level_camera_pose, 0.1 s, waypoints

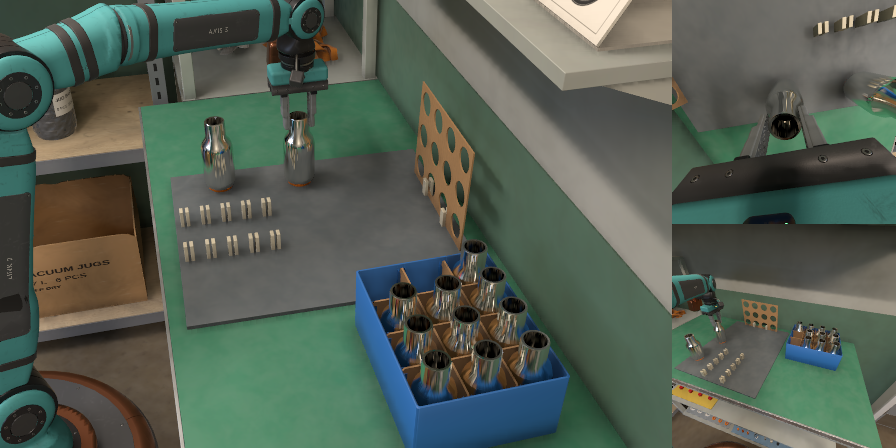R -74 782 1419, 0 100 0, -97 0 -26, 39. Base. Camera 937, 0 59 81, 100 0 0
R481696605500600500403500474039 B500500500

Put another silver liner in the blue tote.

R482674603500600500403500475030
